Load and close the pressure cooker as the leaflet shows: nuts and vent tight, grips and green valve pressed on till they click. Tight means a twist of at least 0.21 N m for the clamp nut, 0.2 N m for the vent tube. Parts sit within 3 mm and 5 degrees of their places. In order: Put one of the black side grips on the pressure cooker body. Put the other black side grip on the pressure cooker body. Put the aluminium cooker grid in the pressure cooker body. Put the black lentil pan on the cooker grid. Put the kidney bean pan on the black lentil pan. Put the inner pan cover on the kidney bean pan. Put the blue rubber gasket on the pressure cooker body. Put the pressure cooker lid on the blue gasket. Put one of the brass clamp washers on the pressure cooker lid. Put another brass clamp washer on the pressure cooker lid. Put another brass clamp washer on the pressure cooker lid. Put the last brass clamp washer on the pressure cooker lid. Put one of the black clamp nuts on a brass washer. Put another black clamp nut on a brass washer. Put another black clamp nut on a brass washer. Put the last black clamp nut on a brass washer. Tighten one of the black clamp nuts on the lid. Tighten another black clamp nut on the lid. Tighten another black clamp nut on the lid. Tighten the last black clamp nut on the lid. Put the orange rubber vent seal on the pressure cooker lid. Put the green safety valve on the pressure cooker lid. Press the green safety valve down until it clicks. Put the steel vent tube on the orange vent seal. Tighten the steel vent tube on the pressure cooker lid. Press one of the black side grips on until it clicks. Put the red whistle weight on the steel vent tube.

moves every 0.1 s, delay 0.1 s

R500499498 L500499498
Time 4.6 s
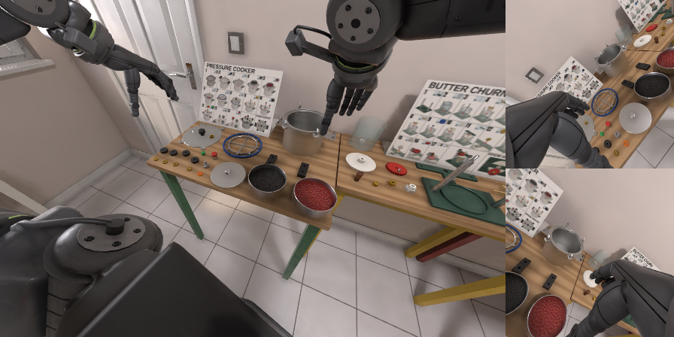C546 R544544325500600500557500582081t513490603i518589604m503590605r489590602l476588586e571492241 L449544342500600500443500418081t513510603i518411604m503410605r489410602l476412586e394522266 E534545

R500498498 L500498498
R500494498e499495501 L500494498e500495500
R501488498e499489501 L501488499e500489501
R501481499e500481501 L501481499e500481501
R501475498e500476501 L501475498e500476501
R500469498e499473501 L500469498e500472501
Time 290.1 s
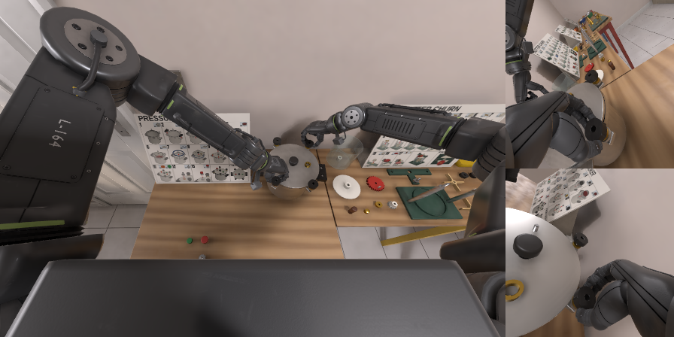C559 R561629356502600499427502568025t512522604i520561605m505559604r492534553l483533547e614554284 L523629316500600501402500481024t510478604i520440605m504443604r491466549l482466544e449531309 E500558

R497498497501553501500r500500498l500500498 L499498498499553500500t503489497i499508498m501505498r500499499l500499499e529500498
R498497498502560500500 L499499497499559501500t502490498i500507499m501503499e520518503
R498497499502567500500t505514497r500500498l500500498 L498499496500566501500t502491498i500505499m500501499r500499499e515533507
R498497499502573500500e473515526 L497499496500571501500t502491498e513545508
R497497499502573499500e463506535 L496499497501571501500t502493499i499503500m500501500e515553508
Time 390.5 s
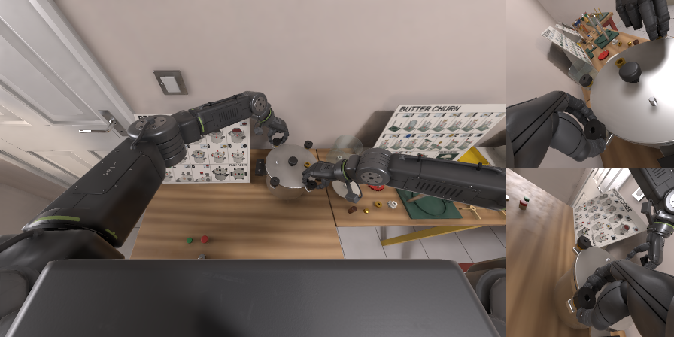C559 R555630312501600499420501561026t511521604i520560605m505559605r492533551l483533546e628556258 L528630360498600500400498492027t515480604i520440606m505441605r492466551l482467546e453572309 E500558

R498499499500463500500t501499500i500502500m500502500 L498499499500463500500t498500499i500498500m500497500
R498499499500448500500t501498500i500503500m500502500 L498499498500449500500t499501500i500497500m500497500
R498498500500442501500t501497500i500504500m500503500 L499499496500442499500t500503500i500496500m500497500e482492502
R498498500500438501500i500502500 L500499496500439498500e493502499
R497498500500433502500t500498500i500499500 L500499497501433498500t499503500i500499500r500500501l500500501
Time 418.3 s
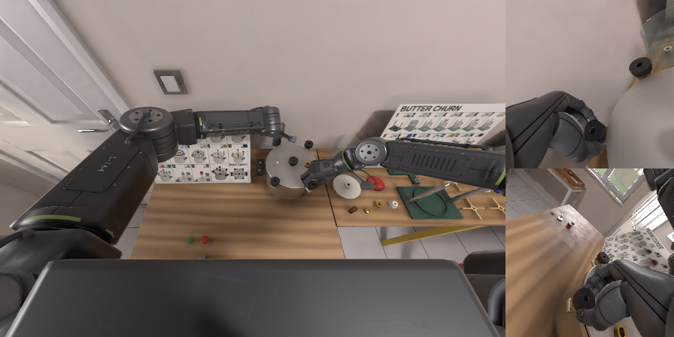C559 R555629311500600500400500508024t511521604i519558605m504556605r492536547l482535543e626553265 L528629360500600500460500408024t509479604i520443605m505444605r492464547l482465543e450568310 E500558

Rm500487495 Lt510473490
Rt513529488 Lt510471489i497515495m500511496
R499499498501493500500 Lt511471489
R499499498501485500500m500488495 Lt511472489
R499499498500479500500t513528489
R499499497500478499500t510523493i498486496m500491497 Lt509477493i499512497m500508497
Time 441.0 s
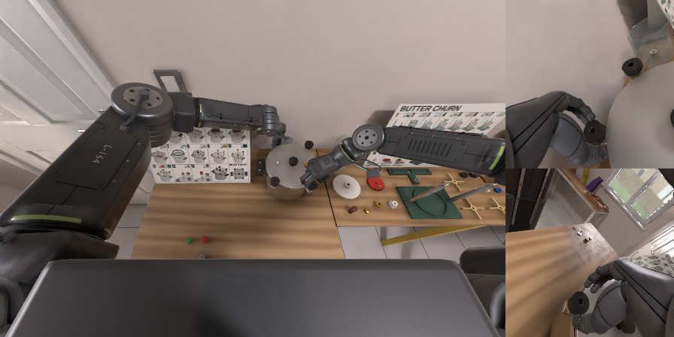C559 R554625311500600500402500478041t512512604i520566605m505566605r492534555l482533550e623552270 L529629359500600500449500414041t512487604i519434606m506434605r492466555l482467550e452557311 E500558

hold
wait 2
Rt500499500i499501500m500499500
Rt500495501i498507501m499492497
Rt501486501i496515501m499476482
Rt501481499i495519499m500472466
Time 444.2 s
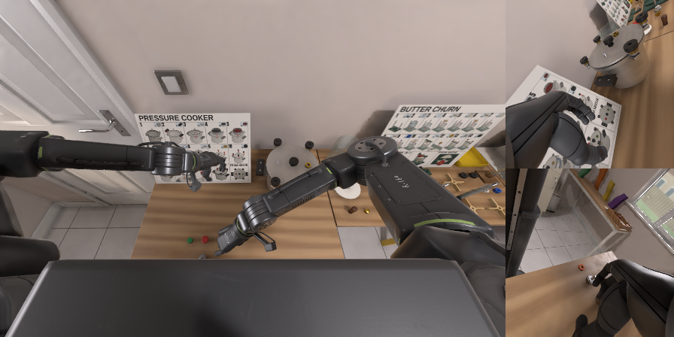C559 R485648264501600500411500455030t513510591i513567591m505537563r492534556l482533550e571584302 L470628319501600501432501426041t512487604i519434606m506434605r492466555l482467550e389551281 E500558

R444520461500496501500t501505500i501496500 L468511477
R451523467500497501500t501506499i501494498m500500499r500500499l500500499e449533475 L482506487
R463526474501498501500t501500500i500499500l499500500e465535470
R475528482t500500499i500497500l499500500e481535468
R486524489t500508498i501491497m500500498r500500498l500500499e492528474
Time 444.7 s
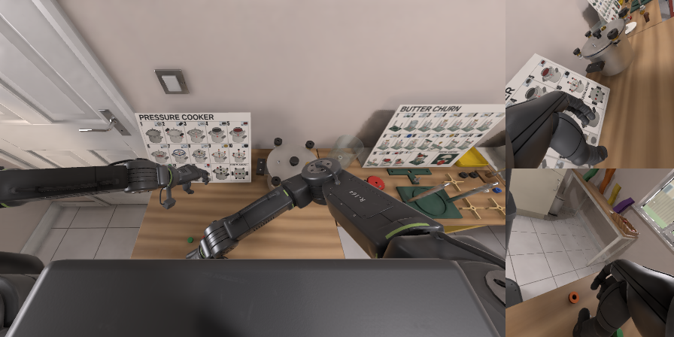C559 R464656250500600499413500450019t514517590i514560591m505537562r492534555l482533550e549597295 L458632311500600500430500429041t512487604i519434606m506434605r492466555l482467550e381555266 E500558

Rt499500500i500499500m500500501r500500501l501500500e497517483
Rt500499501i499504501m500500501r500500501
R500502499
hold
R501501500500500500500
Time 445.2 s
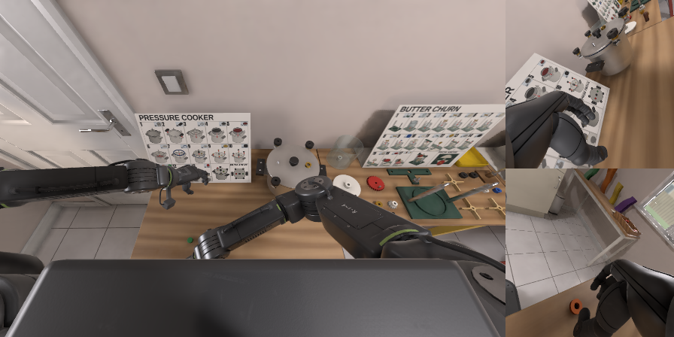C559 R460663248500600500414500450019t513517590i514561591m505537562r492534555l482533550e546604289 L457632311500600500430500429041t512487604i519434606m506434605r492466555l482467550e381555266 E500558

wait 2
R501499499
hold
L502500499
L503500499
hold
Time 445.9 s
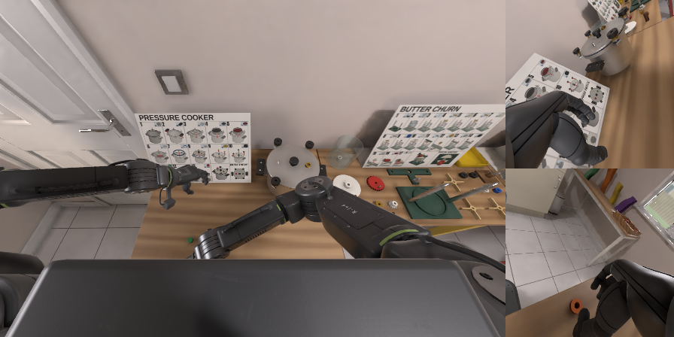C559 R460663248500600500414500450020t514517591i514561591m505537562r492534555l482533550e546604288 L457632311500600500430500429041t512487604i519434606m506434605r492466555l482467550e381555266 E500558

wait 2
R501500499
hold
R501501499
R502507499e503508493
R502513500e506514487
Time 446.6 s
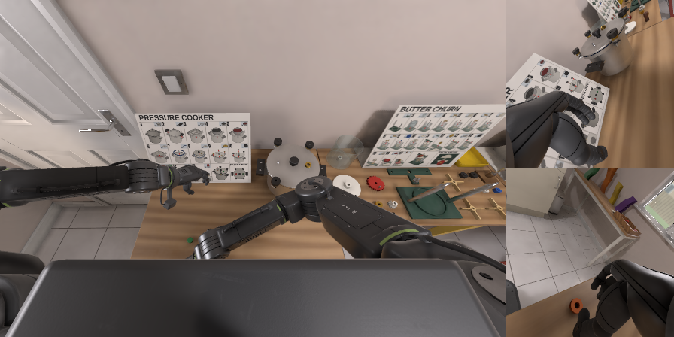C559 R460663248500600500414500450020t514517591i514561591m505537562r492534555l482533550e546604288 L458632311500600500430500429041t512487604i519434606m506434605r492466555l482467550e381555266 E500558

R502519500e508519481
R502520500e507519479
R502518499e505515483
R502513499
R501508499
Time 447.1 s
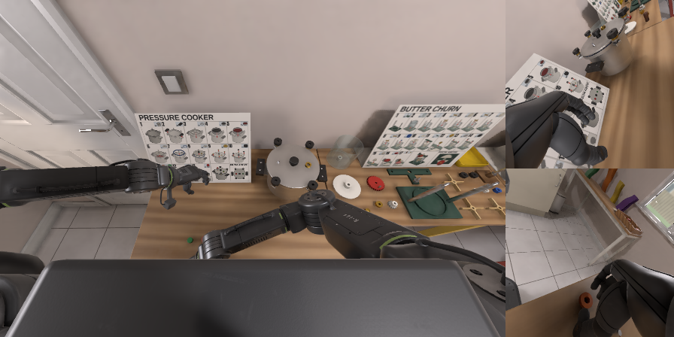C559 R460670248500600500414500450020t514517591i514561591m505537562r492534555l482533550e549610282 L458632311500600500430500429041t512487604i519434606m506434605r492466555l482467550e381555266 E500558

hold
hold
Rt500503500i500498501
Rt501509500i501492501
Rt501508500i501495500
Rt501504499i501496499m500500499r500500499l500500499
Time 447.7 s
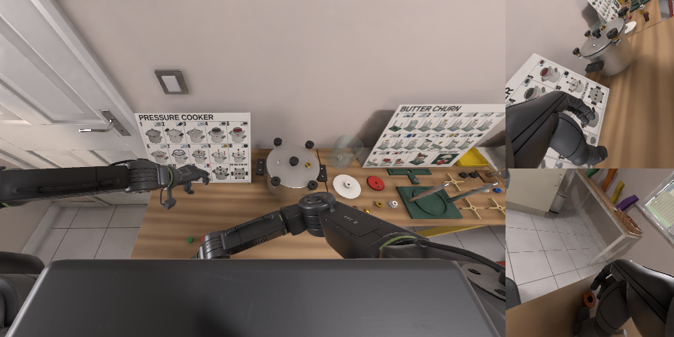C559 R460671248500600500414500450016t514520591i514559591m505537562r492534555l482533550e549611281 L458632311500600500430500429041t512487604i519434606m506434605r492466555l482467550e381555266 E500558

Rt500507497i501493497m500500497r500500497l500500498
Rt501509496i502491496
Rt501507497i501493497m500500497l501500498
Rt501506498i501494499m500500497r500500498l501501498
Rt500503499i499498500r500500498
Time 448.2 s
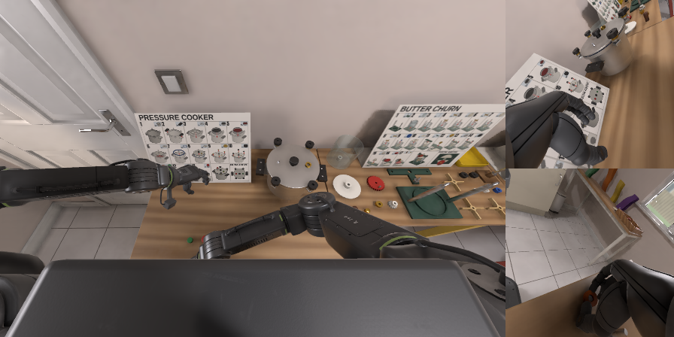C559 R460671248500600500414500450007t514525590i516553589m505537559r492534553l482533548e549611281 L458632311500600500430500429041t512487604i519434606m506434605r492466555l482467550e381555266 E500558

Ri500498500m500500497r500500498l500500498
Rr500500498l500500498
Rt501504499i501496499m500500498r500500498
Rm500500498r500500498l500501498
R501498499r500501498
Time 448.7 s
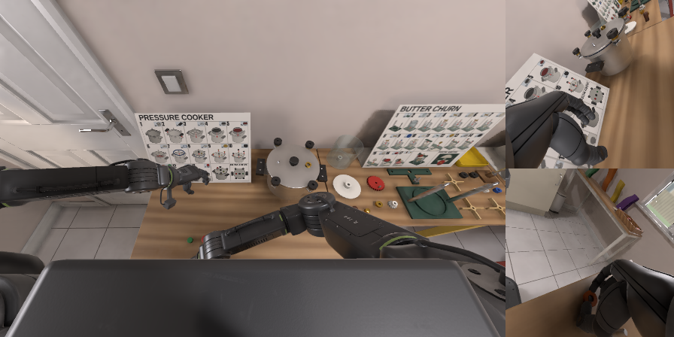C559 R460671248500600500414500450008t514525590i515554591m505537555r492534549l482533545e549611281 L458632311500600500430500429041t512487604i519434606m506434605r492466555l482467550e381555266 E500558

R501494499
R502489500m500501499l500501499
R502483501t500505498i500496499r499501499
R505474505
R510464510500501500500
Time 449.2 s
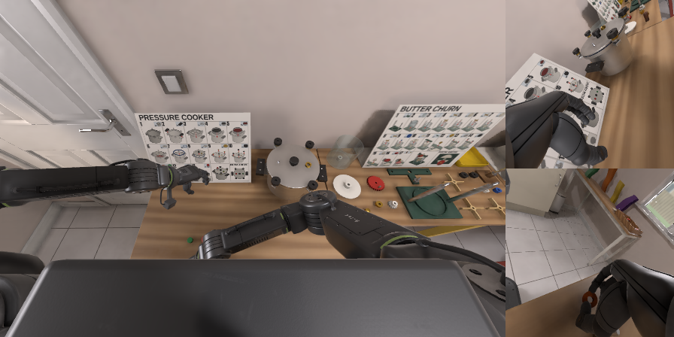C559 R460668248500600500414500450008t515525590i515553591m505538553r492535547l482535543e549611282 L458632311500600500430500429041t512487604i519434606m506434605r492466555l482467550e381555266 E500558

R516457517
R521454524500502500500t501507497i501495498r500501500
R525455530t501508497i501494498
R527456533500502500500t501509496i501493497
R529459536500502500500t501510495i501492497
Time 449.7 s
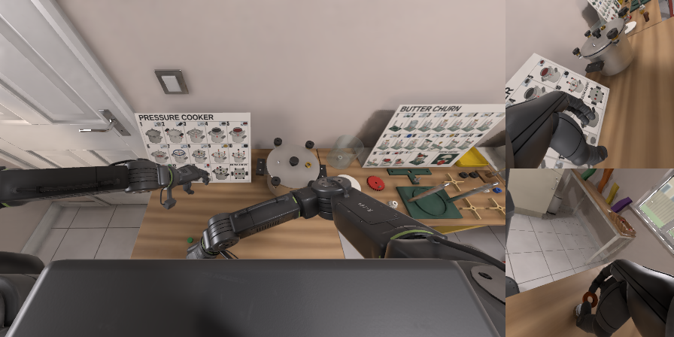C559 R467651257500600500413500452007t514525591i515552590m505538553r491536547l482535543e556604289 L458632311500600500430500429041t512487604i519434606m506434605r492466555l482467550e381555266 E500558

R531462537500502499500t502512494i502491496
R532465539500502499500
R533467541500503499500t502513494
R533469543500503500500
R534472544500503500500
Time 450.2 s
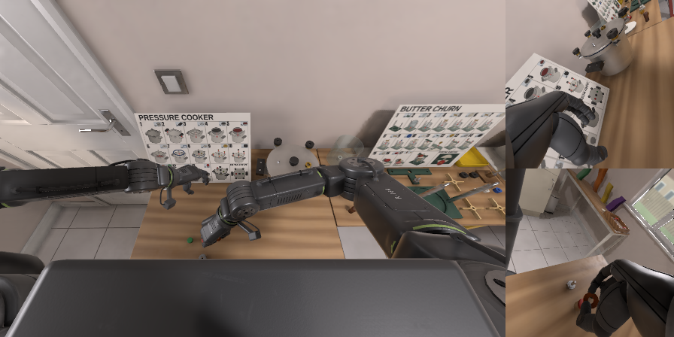C559 R479636272500600500411500455006t515526591i516551589m505538553r491536547l482535543e570593297 L458632311500600500430500429041t512487604i519434606m506434605r492466555l482467550e381555266 E500558

R535474544500503500500
R535477545500503500500
R536479546500503500500t502513492i501493498
R536482546500503500500
R536483546500503499500
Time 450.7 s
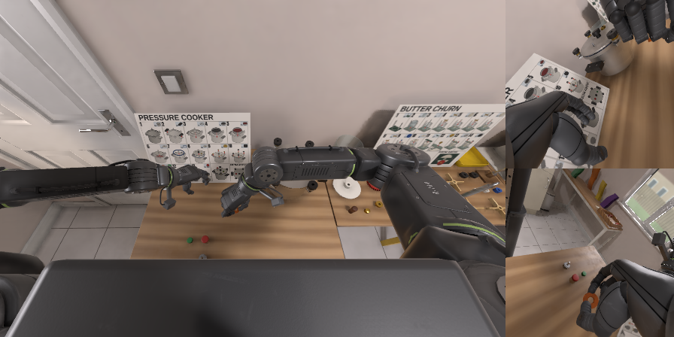C559 R493627290500600500409500458005t515526591i516551589m505538553r491536547l482535543e585583298 L457632311500600500430500429041t512487604i519434606m506434605r492466555l482467550e380555266 E500558

R537485547500503499500
R537487548500503499500e523482494
R537490548500503500500e520484494
R537492548500503500500
R537494548501503500500t502509494i499496499
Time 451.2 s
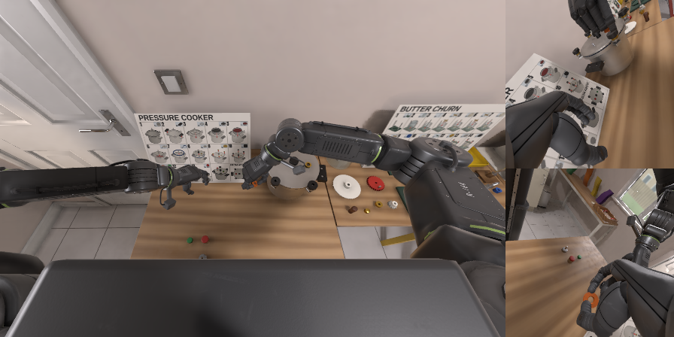C559 R507622309500600500408500462005t515527591i517551590m505538553r491536547l482535543e596575295 L457632311500600500430500429041t512487604i519434606m506434605r492466555l482467550e380555266 E500558

R537497548501503500500t501506496i498499501m500500499r500500499
R538500548t501507495i499497500
R536506546500502500500t501506496i500497500
R533512542t501507496i501494498
R527518535t501508495i501493497
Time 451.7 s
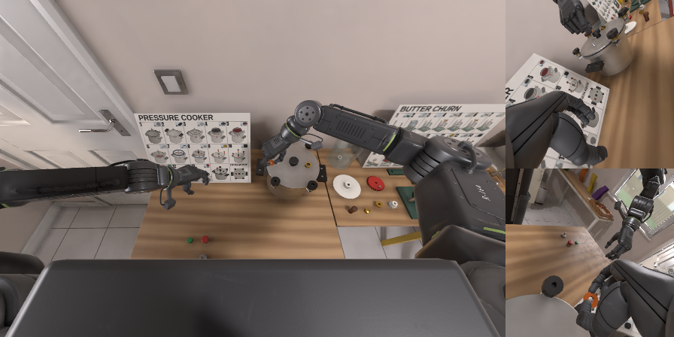C559 R522622329499600500406499465006t516527590i515553592m505538552r491536547l482535543e600573293 L457632311500600500430500429041t512487604i519434606m506434605r492466555l482467550e380555266 E500558

R520522525501501499500t501510495i502491496
R512519514t501511495
R506513506t501512494i502490496
Rt501510494i501492497
Rt501507496i500496499
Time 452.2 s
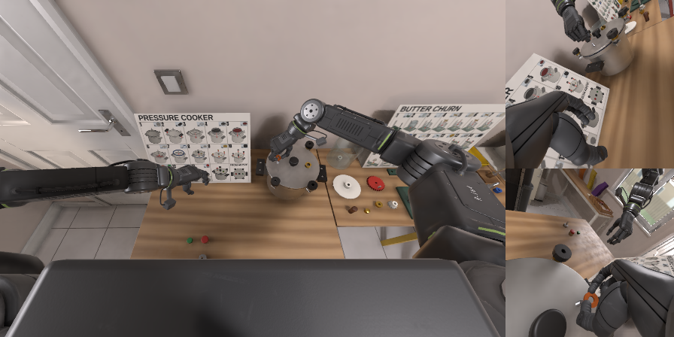C559 R528629337500600500406500466005t515527591i516551591m505538552r492536547l482535543e598576293 L457632311500600500430500429041t512487604i519434606m506434605r492466555l482467550e380555265 E500558

Rt501506497i500498500
hold
Ri500497499
Ri500496498
R501499499
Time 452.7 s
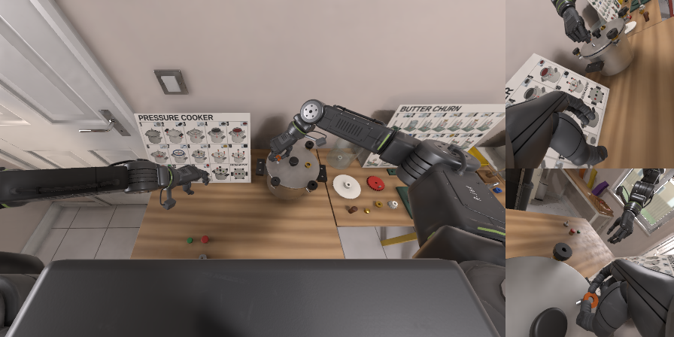C559 R528629337500600500406500466006t515527591i515553592m505538552r492536547l482535543e598576293 L457632311500600500430500429041t512487604i519434606m506434605r492466555l482467550e380555265 E500558

R502499499
hold
hold
hold
hold
R500505497
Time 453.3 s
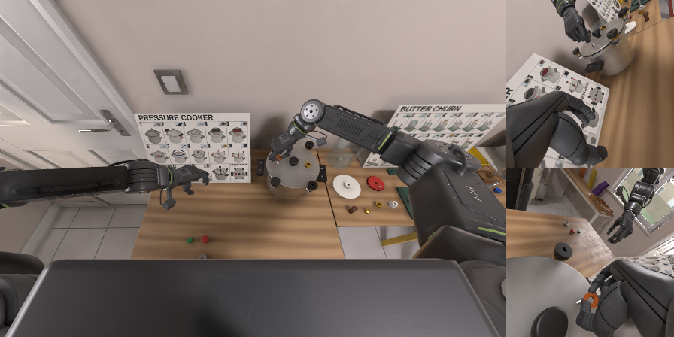C559 R529629337500600500406500466006t515527591i515553591m505538552r492536547l482535543e599576293 L457632311500600500430500429041t512487604i519434606m506434605r492466555l482467550e380555265 E500558

R500510495
R500512495
R500511496e498502501
R500509498
R500508499t500506497i501496499
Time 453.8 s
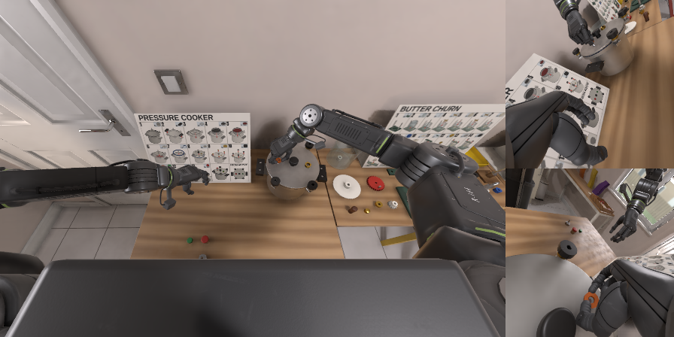C559 R528632336500600500406500466006t516526590i515552591m505538552r492536547l482535543e598577293 L457632311500600500430500429041t512487604i519434606m506434605r492466555l482467550e380555266 E500558

R500508499
R500507499t500504498i501497499
Rt500502500i500499500
Rt500500501i499500500
Rt500499501i499501500
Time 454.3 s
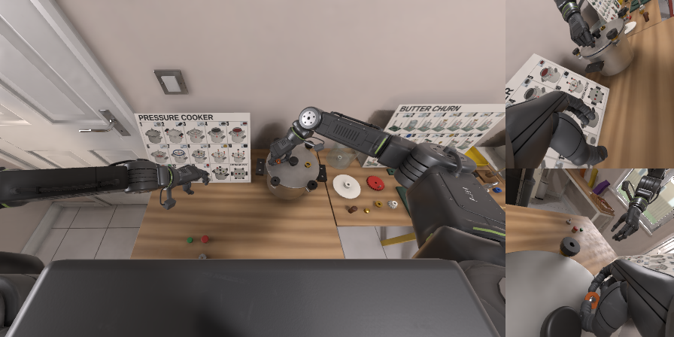C559 R528634337500600500406500466007t516526589i515553591m505538552r492536547l482535543e598577293 L457632311500600500430500429041t512487604i519434606m506434605r492466555l482467550e380555266 E500558

Rt500498501i500502500
Rt500497500i500503500
Rt499493502i499506500m500500502r500499501l500499501
Rt498492501i499507501m500499505
Ri499507501m500500506r500500504l500499503
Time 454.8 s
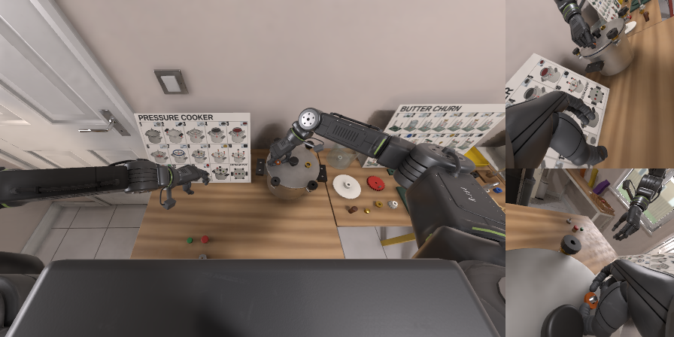C559 R528635336500600500406500466014t515521590i514558591m505538553r492535547l482534543e598578293 L457632311500600500430500429041t512487604i519434606m506434605r492466555l482467550e380555265 E500558

Rt498496500m500500505r500499504l500499503
Rm500500505r500499506l501499505
Rt500501499i500501500m500499504r500499505l501499505
Rt500506499i500495499m500499502r500500503l501500503
Rt501510497i501491497m500500498r500500498l500501499
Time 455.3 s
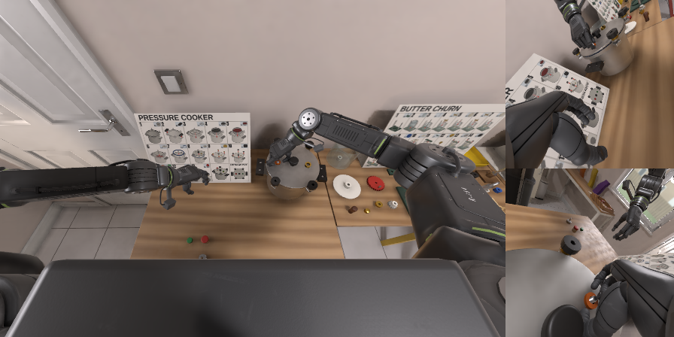C559 R528635336500600500406500466019t514517590i514562591m505537562r492534554l482533549e598578293 L457632311500600500430500429041t512487604i519434606m506434605r492466555l482467550e380555265 E500558

Rt501512497i502488496m500500497l500500498
Rt500497501i499503502m500500501r500500501l500500501
Rt500494502i499506503m500500503r500500502
R501496499t500493502i499507503 L499502495500501500500t500498500i500502499
R501489499t500497501r500500501 L497506488t501490499i500506499m500504500r500500499
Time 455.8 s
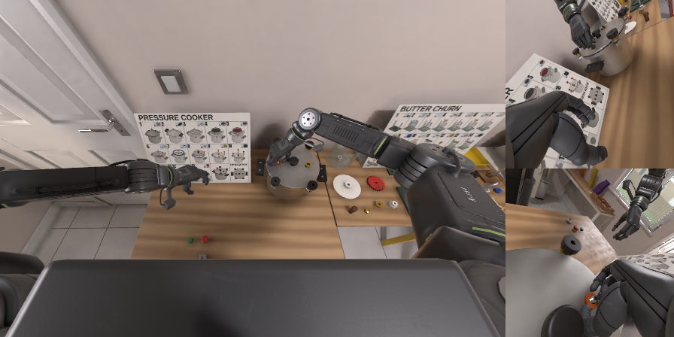C559 R528635336500600500406500466015t514520590i514558591m505536562r492534554l482533550e598578293 L457632311500600500430500429041t512487604i519434606m506434605r492466555l482467550e380555265 E500558

R502482498t500499500 L494514476500502500500t500498500i500503500m500502501r500500501
R505477495i500500499 L491521464500503500500t500495500i500502500m500502500r500499500
R511475490500501500500i500499499 L488527455500504500500t501484496i500509498m499508498r500499498l501500499
R520476483500504500500 L486531449500504500500t500497500i500502500m500502500r500500499l501500500
R529478477499510500500 L485533446500504500500t500505501i500498501r500500501
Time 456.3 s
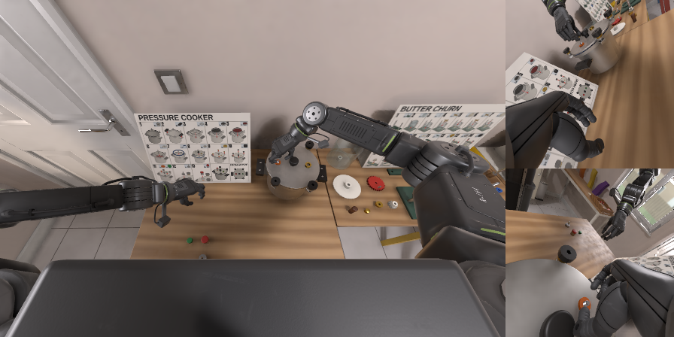C559 R530628335500600501406500467018t514518590i514561591m505537562r492534555l482533550e601575292 L454639300500600500427500431020t513474603i520443604m505440604r492466554l482467549e378557259 E500558

R538482471499516501500 L485534444500505500500
R542488468499520501500 L486532446r500500501
R542493467500523500500 L487529450499504500500
R540497468499524500500 L489526459
R537499470499524500500 L492522470
